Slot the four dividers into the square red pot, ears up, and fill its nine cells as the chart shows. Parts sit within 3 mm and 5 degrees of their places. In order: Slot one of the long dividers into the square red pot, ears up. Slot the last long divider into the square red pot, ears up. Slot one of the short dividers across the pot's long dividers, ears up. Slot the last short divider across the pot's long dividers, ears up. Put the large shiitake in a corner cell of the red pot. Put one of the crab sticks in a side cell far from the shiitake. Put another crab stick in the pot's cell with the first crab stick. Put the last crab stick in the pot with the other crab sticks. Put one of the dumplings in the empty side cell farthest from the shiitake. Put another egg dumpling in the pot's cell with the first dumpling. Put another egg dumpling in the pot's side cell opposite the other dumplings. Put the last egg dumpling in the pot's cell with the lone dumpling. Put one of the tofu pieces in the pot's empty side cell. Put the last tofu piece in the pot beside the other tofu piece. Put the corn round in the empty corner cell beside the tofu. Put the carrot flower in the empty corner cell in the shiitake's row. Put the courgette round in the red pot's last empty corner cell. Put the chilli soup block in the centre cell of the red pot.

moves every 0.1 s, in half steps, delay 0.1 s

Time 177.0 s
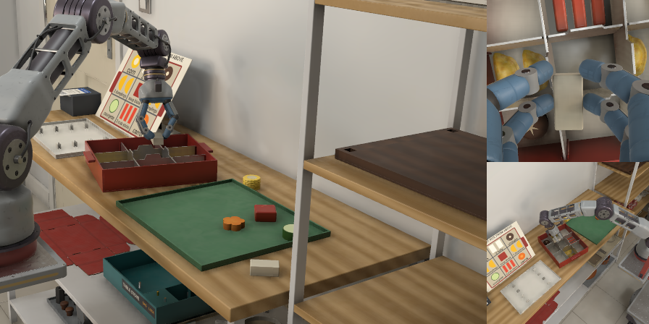C518 R443636729510594467404501471023t518480645i518518646m482522646r482479646e409553662

R478500541500488500500
R490500523500492500500
R492500517
R494500510
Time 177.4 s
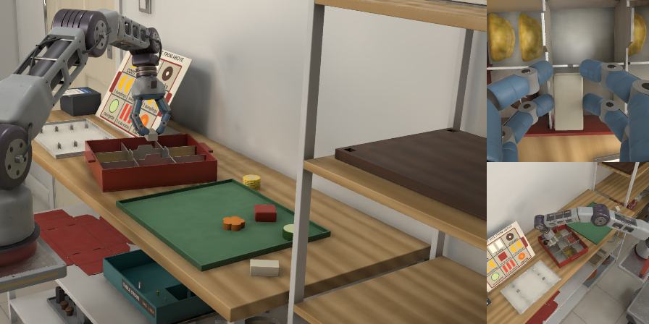C518 R440636736513594468406501465023t518480645i518518646m482522646r482479646e407559666

hold
hold
R502500499500498500500
hold
hold
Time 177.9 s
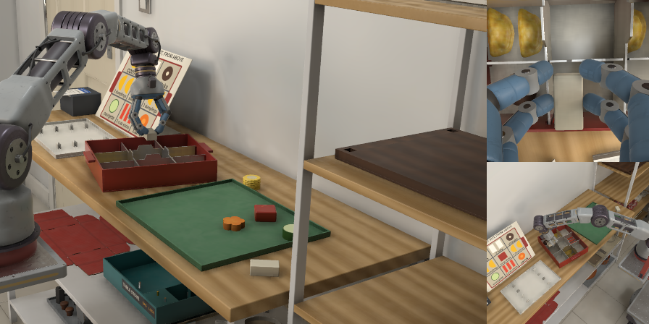C518 R439636736513594468407501464023t518480645i518518646m482522646r482479646e407560666

hold
R498516501
R498532501
R498538501
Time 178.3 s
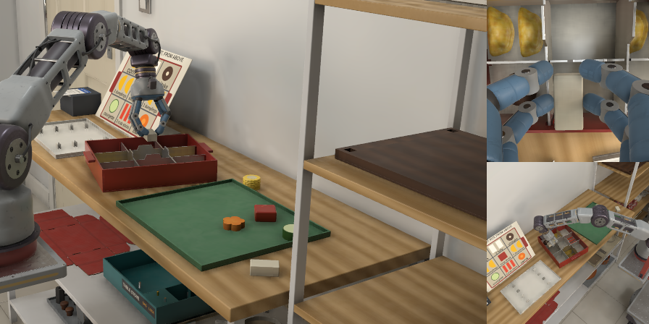C518 R439639736513594468407501464023t518480645i518518646m482522646r482479646e407561667

R500528500
R500516500
hold
hold
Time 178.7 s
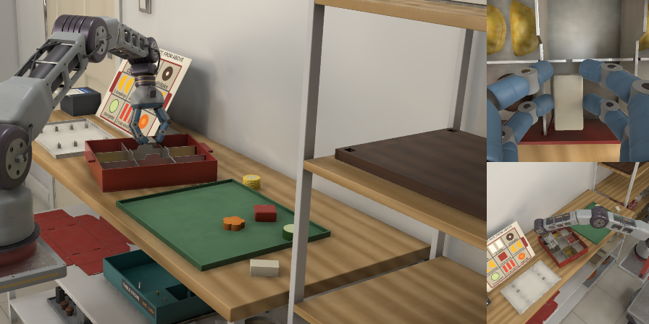C518 R439643736513594468407501464023t518480645i518518646m482522646r482479646e407562667

hold
Rt500499500i500501500m500498499r500502499
Rt500496501i500505501m500502500r500498500
Rt500493501i500509501m500505500r500494500
Rt500493501i500509501m500506501r500493501
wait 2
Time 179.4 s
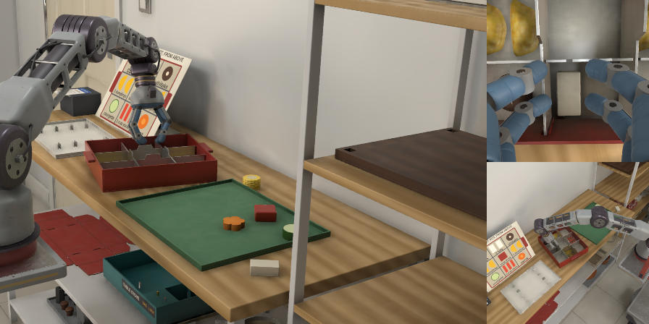C518 R439642736513594468407501464038t518472646i518527647m482527647r482473647e407562667

R500496500r500498500
R500486500
R500478500r500498500
R500476500r500499500
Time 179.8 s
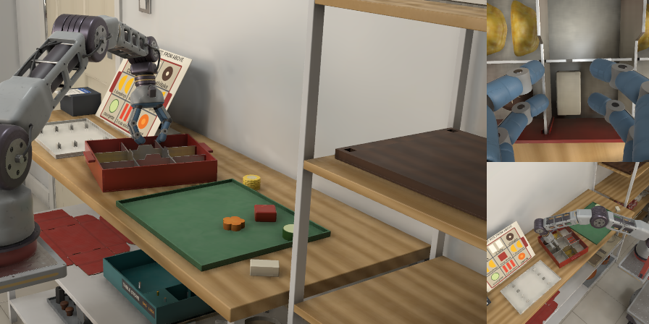C518 R439641736513594468407501464041t518472647i518528647m482528647r482472647e407561667

R500484500
R500492500
hold
hold
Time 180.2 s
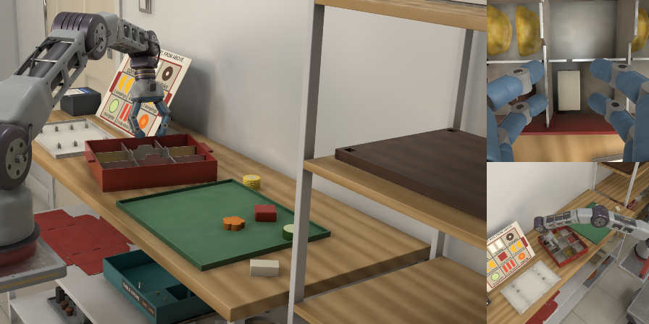C518 R439638736513594468407501464041t518471647i518528647m482528647r482471647e407561667

R507500486500504500500i500501500m500501500
R515500469500510500500
R528500441500520500500
R537500418500530500500
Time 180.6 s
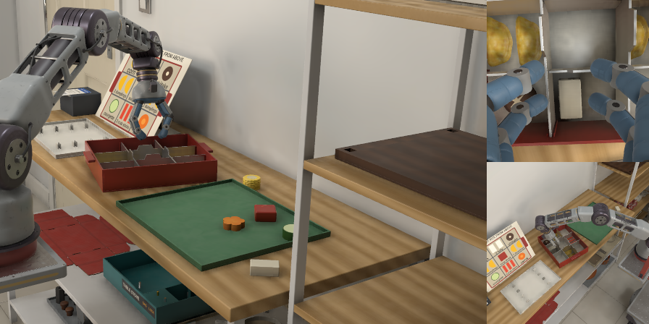C518 R441638732512594467405501468041t518471647i518529647m482528647r482471647e408558665

R546498397500536500500
R547498393500536500500
R548500390500536500500
R548500390500538500500
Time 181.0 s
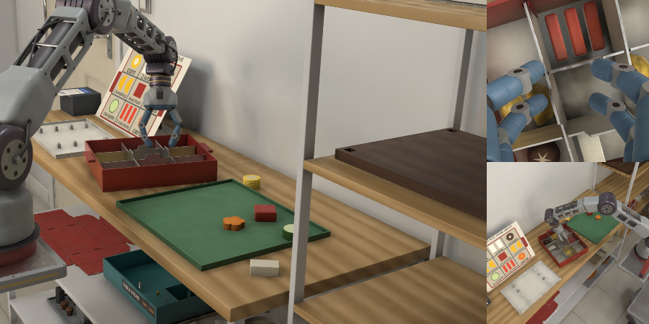C518 R451638709503594466400501495041t518471647i518529647m482529647r482471647e415541651

R550498390500538500500
R549498392500538500500
R549498392500536500500
R548500390498536501500
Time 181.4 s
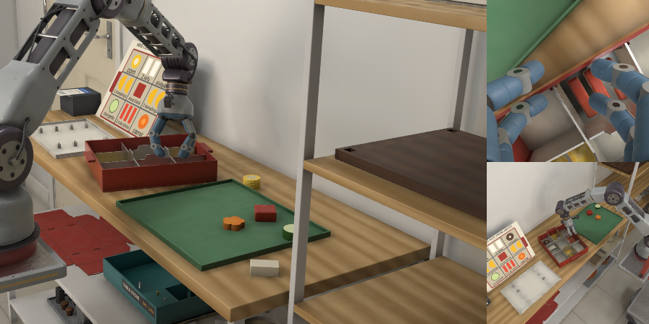C518 R460638687493594467402501522041t518471647i518529647m482529647r482471647e422531639

R548500390498536501500
R550500390498538501500
R550498390500538500500
R548500390500538500500
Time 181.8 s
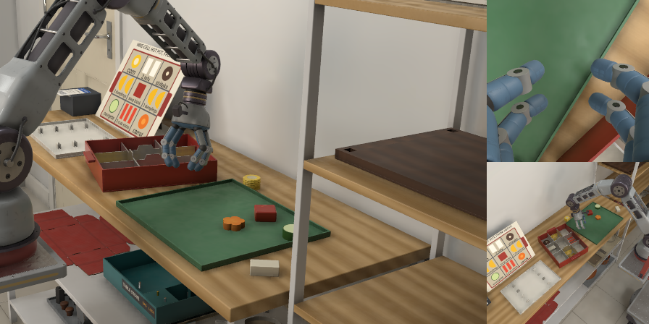C518 R470638665485594469411501546041t518471647i518529647m482529647r482471647e428525626

R548500390500536500500
R548500390498536501500
R548500390498536501500
R548500390499538498500
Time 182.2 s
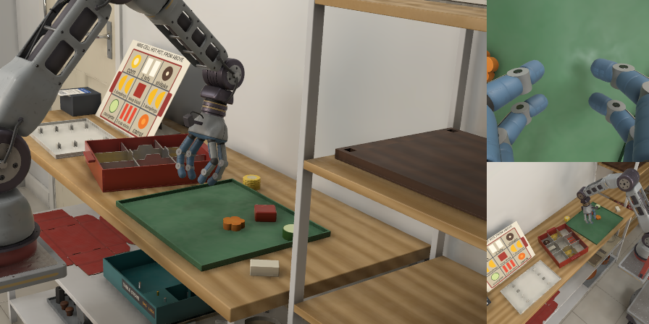C518 R480638643477594474426500568041t518471647i518529647m482529647r482471647e434522613

R548498390499538498500
R548500390500536500500
R548500390500536500500
R550500390498536501500
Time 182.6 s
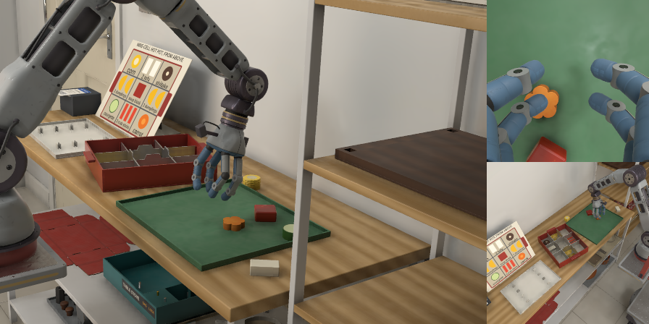C518 R489638621471594482446500584041t518471647i518529647m482529647r482471647e440520601

R548500390498538501500
R548500390500538500500
R548500389499536498500
R548500390498536499500
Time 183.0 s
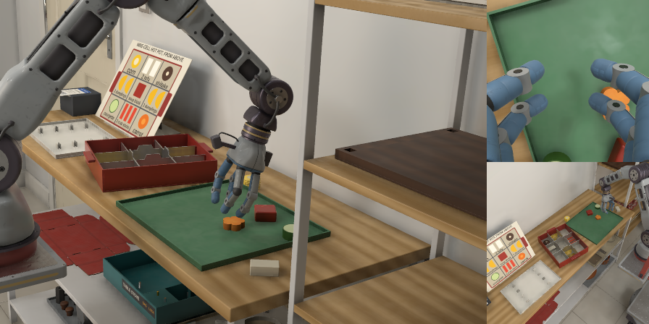C518 R499638599467594490470500596041t518471647i518529647m482529647r482471647e446521588

R548500390498536501500
R547500393500536500500
R541502405500532500500
R532500424500526500500
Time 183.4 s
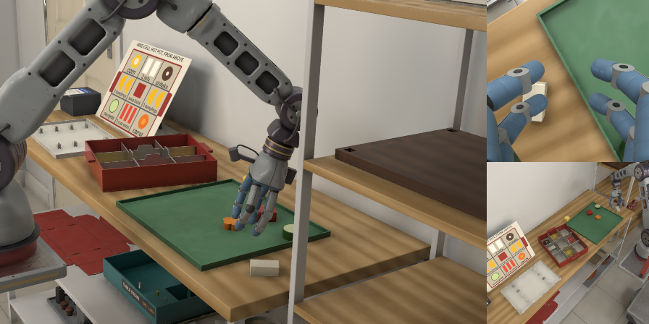C518 R508638578466594498495500600041t518471647i518529647m482529647r482471647e452525575

R522500449498518499500
R513500470498510499500
R505500488
hold
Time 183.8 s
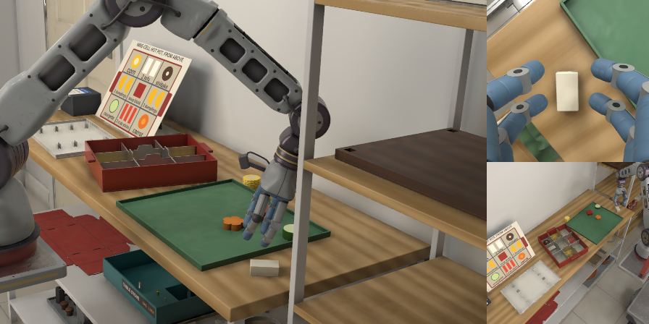C518 R511638570466594501504501600041t518471647i518529647m482529647r482471647e454527571

hold
hold
R501518502
R502538501
R502552499
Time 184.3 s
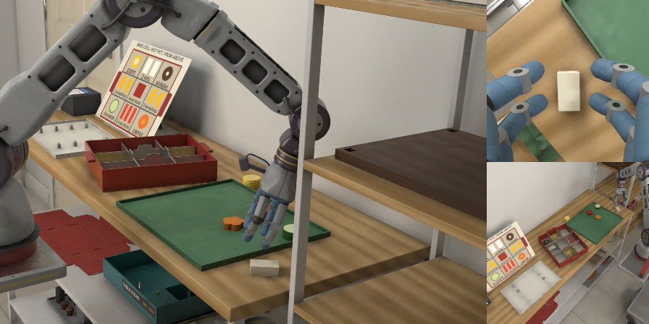C518 R511641570466594500503501600041t518471647i518529647m482529647r482471647e455528571

R502550499
R500542500
R500532500502500499500
R500526500
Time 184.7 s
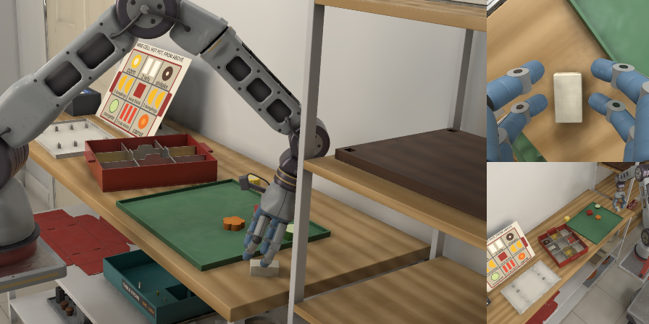C518 R511649570466594500503501600041t518471647i518529647m482529647r482471647e458531571

R502524499
R500516500
R500506500
hold
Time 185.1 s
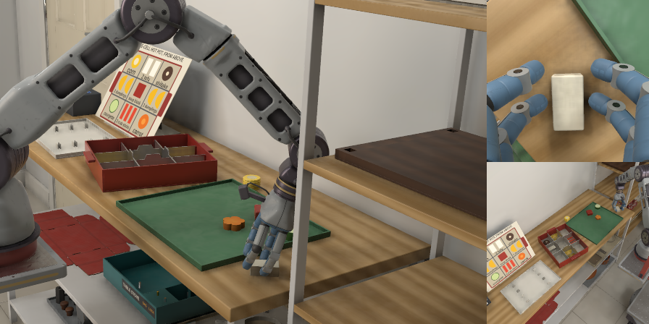C518 R511653570466594501503500600041t518471647i518529647m482529647r482471647e460533571

hold
Rt500503500i500496500m500496500r500504500
R502500499500498500500t500505500i500495500m500494500r500505500
Rt500505500i500495500r500505500
Rt500505500i500495500m500495500r500505500
Ri500495499m500495499r500505499
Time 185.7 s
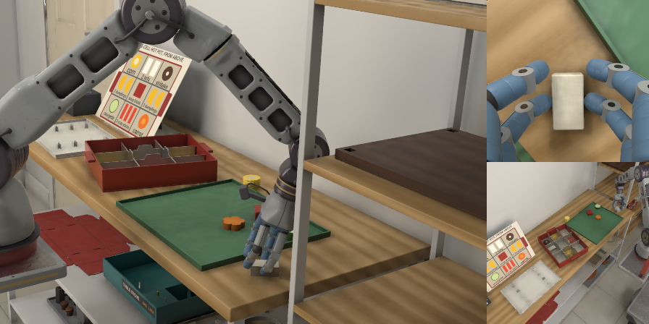C518 R512653570466594501503500600032t518477646i518524647m482523647r482476647e460534571

Rt500503499i500495498m500494498r500505498
Rt500503499i500495498m500493498r500506498
Ri500496499
Rr500506499
R500498500
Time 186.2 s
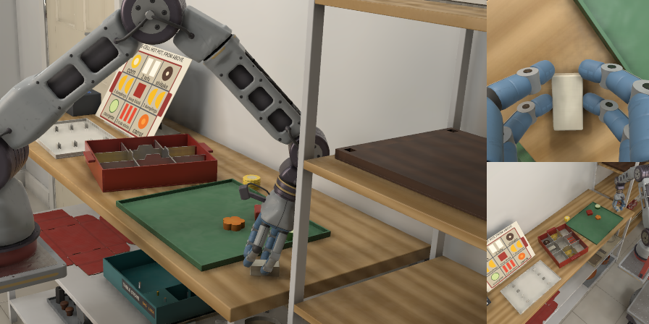C518 R512653570466594501503500600020t518481646i518517645m482521646r482478646e460534571

R500488500t500498501i500504502m500499500r500502501
R500474500m500500501
R500448500r500502500
R497430505m500499499
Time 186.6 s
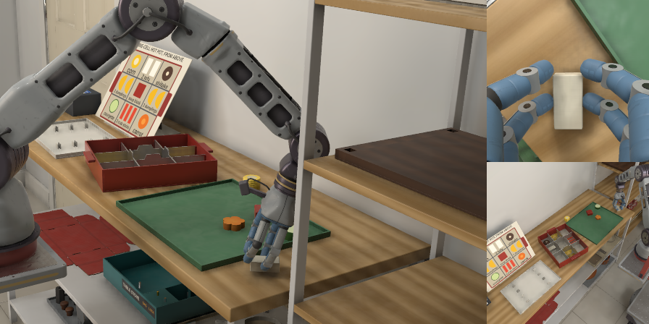C518 R512648570466594501503500600025t518480646i518520647m482522648r482478647e458531571

R488424524500492500500m500498499r500503499
R476438550500484500500
R462464578498474501500m500497499
R452486595499468502500
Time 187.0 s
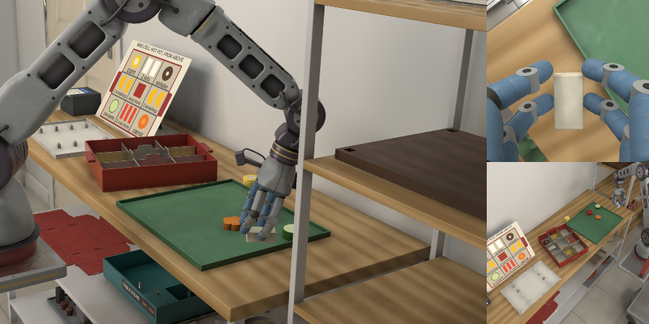C518 R507636579467594497493500600025t518479647i518520647m482522647r482479647e450524576

R447498605501464502500
R445500605500462500500r500503499
R445500605500462500500m500497499
R447500605501464502500
